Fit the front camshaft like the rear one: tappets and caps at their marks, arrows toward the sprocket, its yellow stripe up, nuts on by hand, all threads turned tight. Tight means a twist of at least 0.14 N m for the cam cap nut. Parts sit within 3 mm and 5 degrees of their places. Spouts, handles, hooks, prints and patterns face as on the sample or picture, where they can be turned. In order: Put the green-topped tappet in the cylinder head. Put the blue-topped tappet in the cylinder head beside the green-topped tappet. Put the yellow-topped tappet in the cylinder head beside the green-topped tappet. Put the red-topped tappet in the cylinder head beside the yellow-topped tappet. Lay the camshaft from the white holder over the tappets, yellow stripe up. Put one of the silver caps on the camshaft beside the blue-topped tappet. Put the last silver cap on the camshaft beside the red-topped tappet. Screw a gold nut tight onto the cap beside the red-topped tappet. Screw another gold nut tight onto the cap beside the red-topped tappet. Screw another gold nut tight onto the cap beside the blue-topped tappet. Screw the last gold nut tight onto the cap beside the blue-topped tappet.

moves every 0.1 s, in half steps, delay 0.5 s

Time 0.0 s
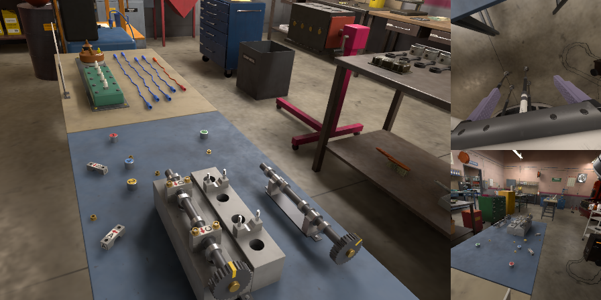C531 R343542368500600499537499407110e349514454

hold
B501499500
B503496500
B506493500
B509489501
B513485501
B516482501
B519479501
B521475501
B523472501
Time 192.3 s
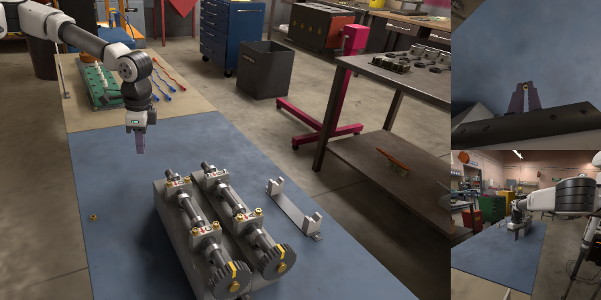C531 R452616437500600500478500598010e369537469

R565460441501432499500
R564466439501434499500
R564470439500434497500
R565476441499432499500
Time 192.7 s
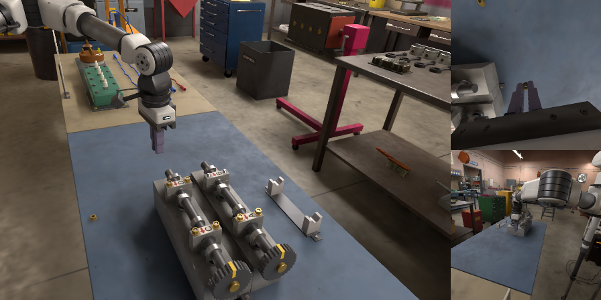C531 R466607423499600500434500575010e386532464

R562482441500432500500
R561488442500436500500
R551494452501446499500
R537498466501462499500
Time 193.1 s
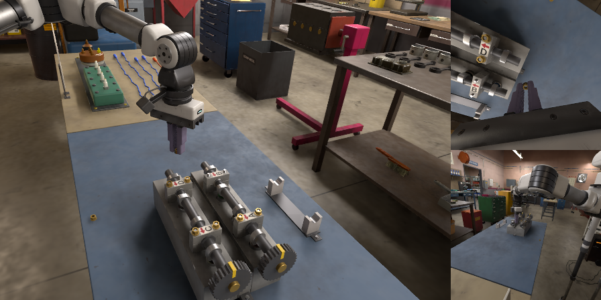C531 R480599410500600500406500533010e402527456

R521500481500478500500
R509500492
R501500499499498499500
hold
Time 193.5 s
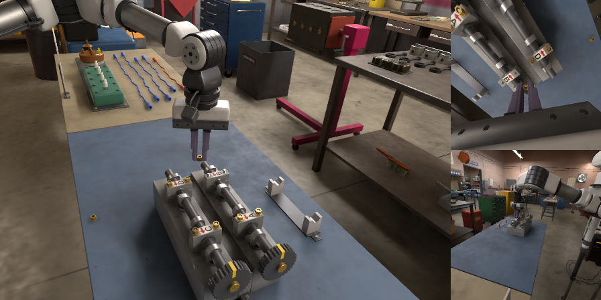C531 R493596398500600500401500487010e416525445

hold
hold
R500512500500498500500
R499522501
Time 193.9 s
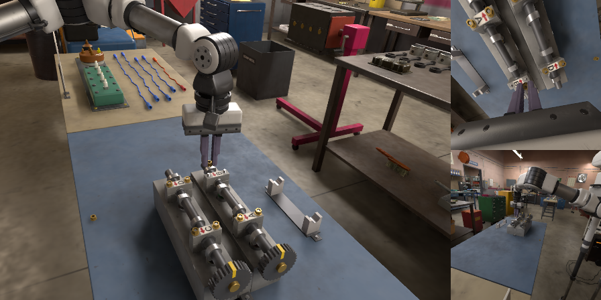C531 R495596395500600500403500477010e418525442

R500526500
R500524500
R500518500
R500512500
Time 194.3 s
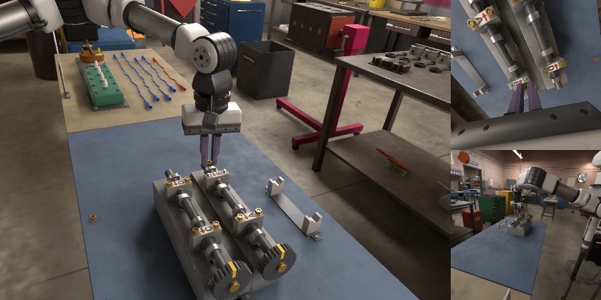C531 R495597395500600499403500477010e418525442

R500506500
hold
hold
R501504501501534501500
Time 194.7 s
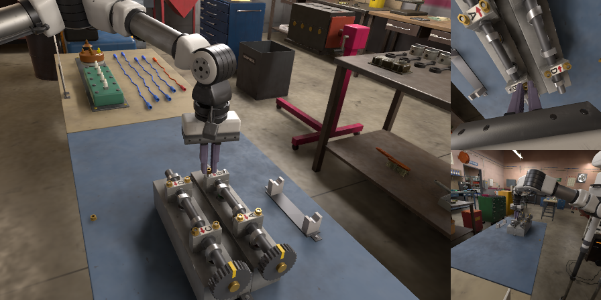C531 R495602395500600499403500476010e419527443

R501504501501572501500
R500504500500596500500
R500504500500606500500
R500504500500612500500
R500504500500612500500
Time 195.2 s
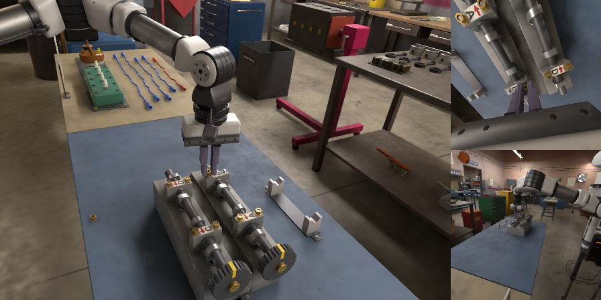C531 R495602395500600499402500479010e419528443

R500504500499612501500
R500504500499614501500
R500504500500614500500
R499504501500612500500
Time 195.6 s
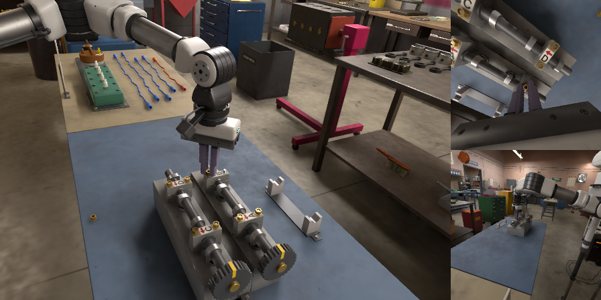C531 R495602395500600500413500549010e419531444

R499504501499612501500
R500504500500614503500
R501504501501614501500
R501504501500612500500
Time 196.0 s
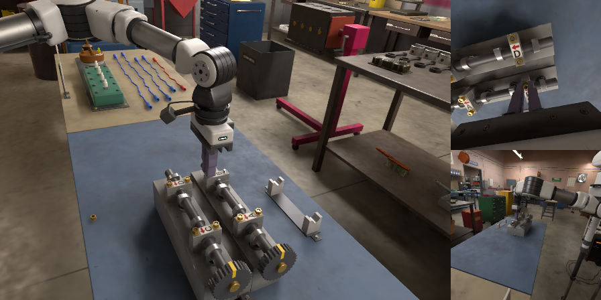C531 R495602395500600500478500598010e419534444

R500504503499612501500
R500504503501612501500
R501504501500612500500
R501504501499614501500
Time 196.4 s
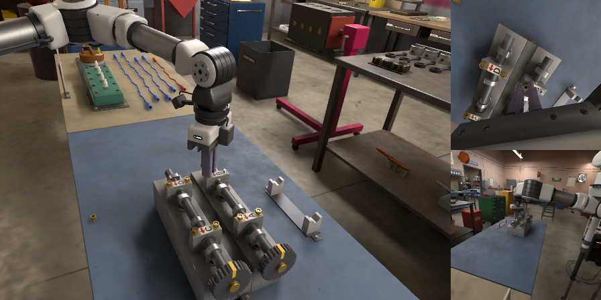C531 R495602395500600500558500582010e419537445

R501504501501614501500
R501504501501612501500
R501504501500612500500
R501504501500614500500
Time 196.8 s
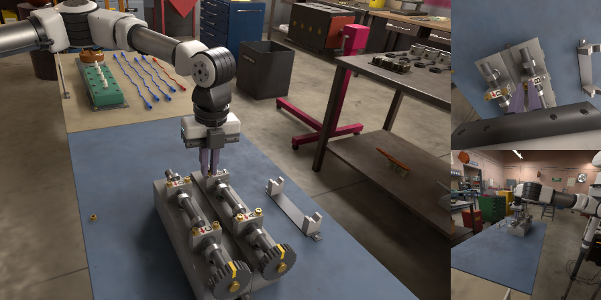C531 R495602395501600500599499513010e419539445

R501504501501614501500
R501504501501610501500
R501504501500602500500
R501504501500586500500e504514499
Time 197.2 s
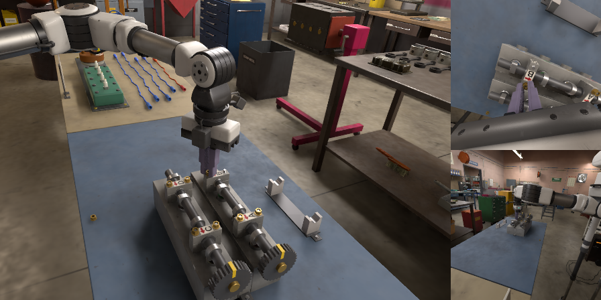C531 R495602395501600500576500435010e419541446

R501504501501552501500
hold
hold
hold
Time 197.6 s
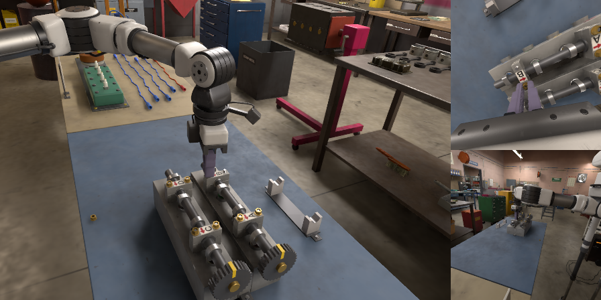C531 R495602395501600500504500400010e419542446

R501504501500500500510
R501504501500500500508
hold
hold
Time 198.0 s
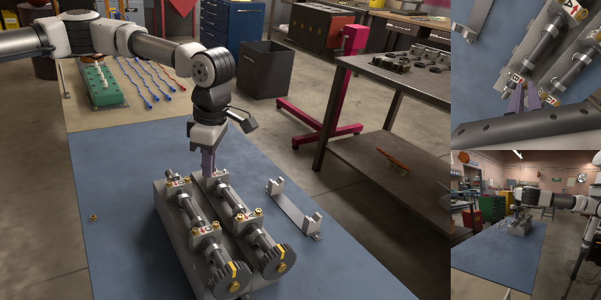C531 R495602395501600500473500404010e419543446

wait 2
R500498500500482500500
R500500500500448500500
R500500500500418500500
R500500500500400500500
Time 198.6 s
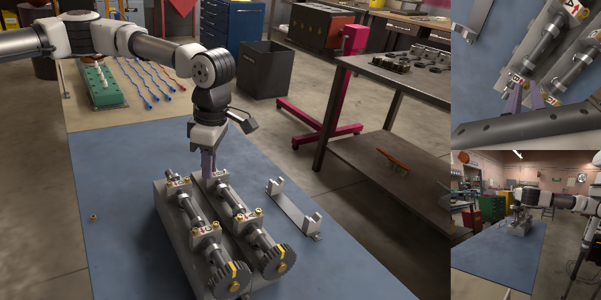C531 R495603395501600500473500404018e419544446

R500498500500392500500
R500498500500388500500
R499500499500388500500
R499500499500388500500
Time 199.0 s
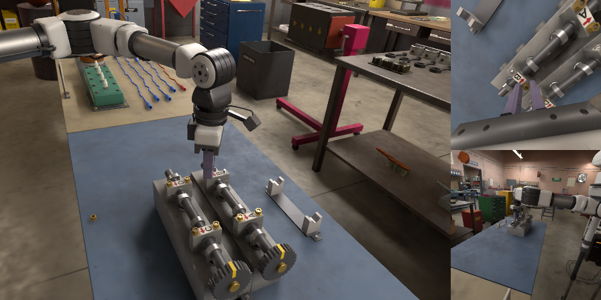C531 R495603396500600500507500400018e419543446

R500500500500388500500
R500500500500388500500
R500500500500390500500
R500498500501390499500
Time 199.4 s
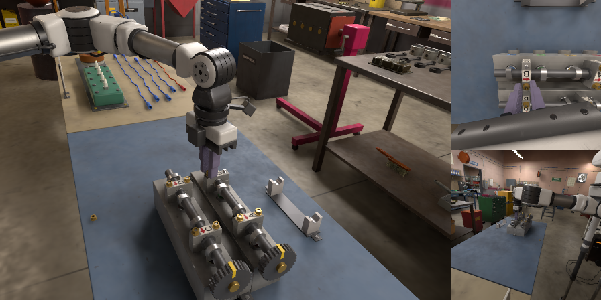C531 R495603395500600500578500438018e419541446

R499500501501388499500
R499500501500388500500
R500500500500388500500
R501500499500388500500
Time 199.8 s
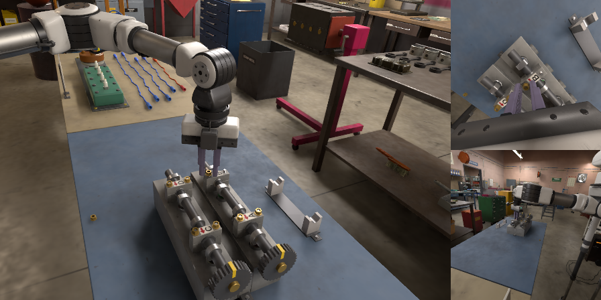C531 R495603395500600500599500516018e419539445

R500500500500390500500
R499500501500390500500
R499500501501388499500e499492499
R500500500501388499500
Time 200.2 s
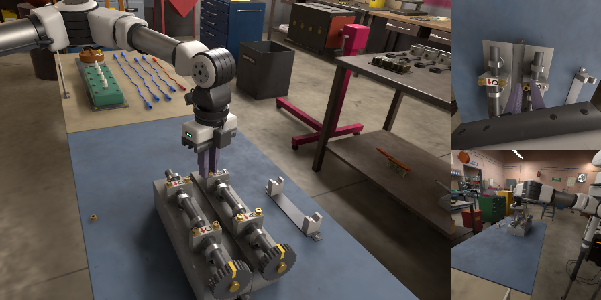C531 R495603395500600500554500584018e419537445

R500500500500388500500
R500500500500388500500
R500500500500388500500
R501500499500390500500
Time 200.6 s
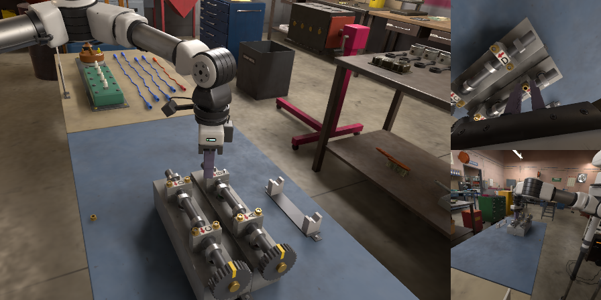C531 R495603395500600500474500597018e419534445

R500500500500396500500
R500500500501404499500
R500500500501430499500
R500500500500468500500
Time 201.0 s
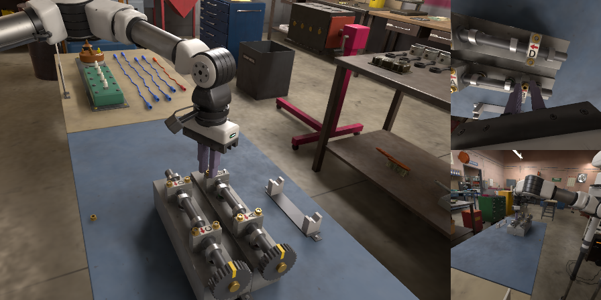C531 R495603395500600500411500545018e419531444

hold
hold
hold
R500500500500500500483
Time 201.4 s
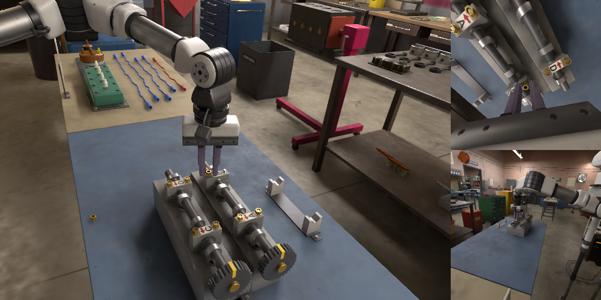C531 R495603395501600500402501479018e419528443

hold
hold
hold
hold
hold
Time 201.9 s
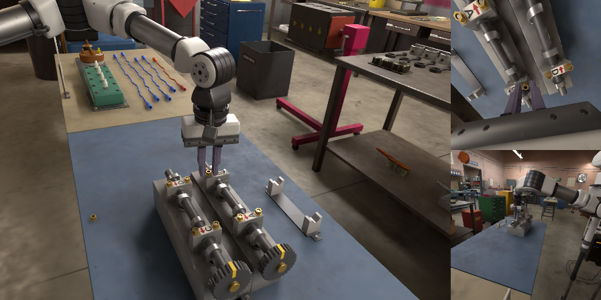C531 R495603395500600500403500476018e419528443

R500500500500520500500
R500500500500554500500
R500500500499582501500
R499500501500600503500
R497500500500608500500
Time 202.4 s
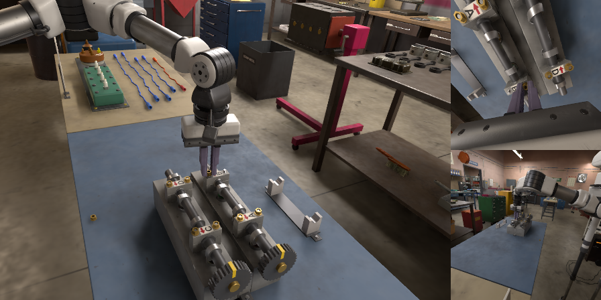C531 R495603395501600500403500476010e419528443

R497500500500610500500
R497500500500612503500
R497500500500612503500
R497500500500612500500
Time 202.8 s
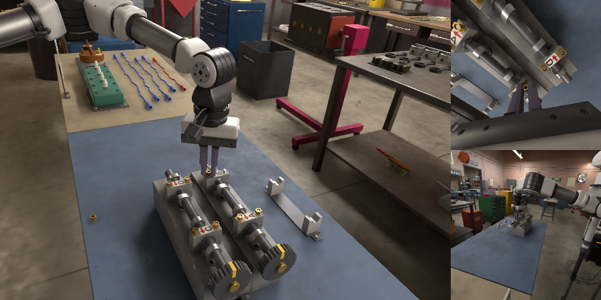C531 R495603395500600500405500531010e419530444

R497500500501612501500
R497500500500612503500
R497500503500612503500
R497500503501610501500
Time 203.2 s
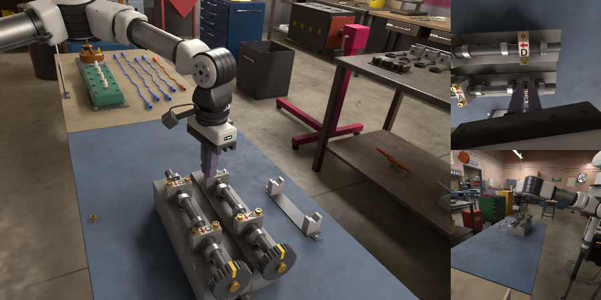C531 R495603395500600500459500591010e419534444

R497500503501610501500
R497500503500612503500
R497500503500612503500
R497500503501612501500
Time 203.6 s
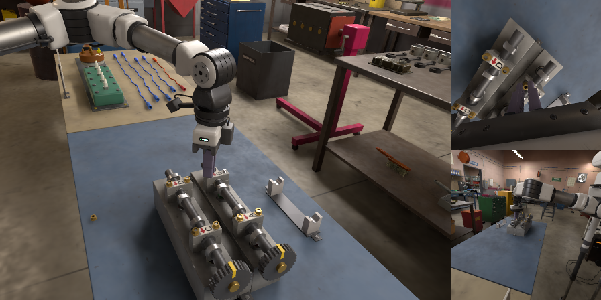C531 R495603395500600500540500592010e419536445

R498500504501612501500
R498500504501610501500
R500500503501610501500
R500500503501612501500
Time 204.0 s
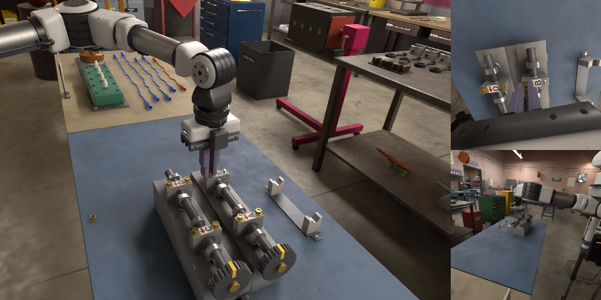C531 R495603395501600500595500532010e419539445

R500500503501612501500
R500500503501610501500
R500500503501610501500
R500500503501606501500
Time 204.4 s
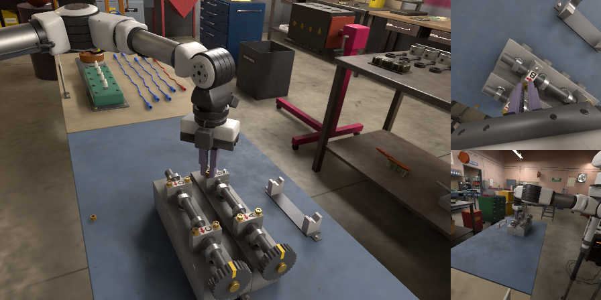C531 R495603395501600500587499451010e419541446

R501500501500596500500
R501500501500568500500
R501500501501532501500
hold
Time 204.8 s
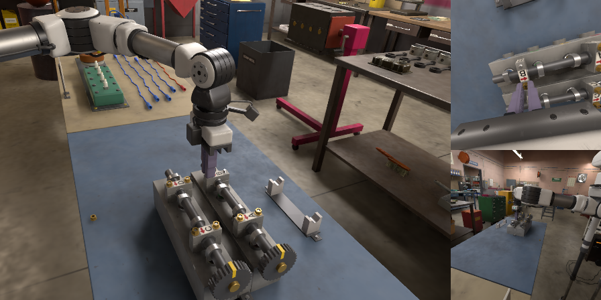C531 R495603395500600500523500403010e419542446

hold
R501500501500500500510
R501500501500500500508
hold
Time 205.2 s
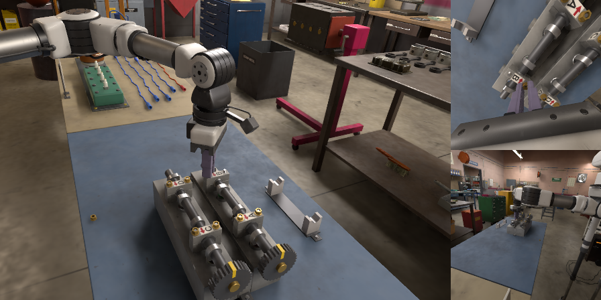C531 R495603395500600500472500404010e419543446

hold
R500498497500492500500
R499498499500464500500
R499500499501432499500e499502501
R500502500501406499500
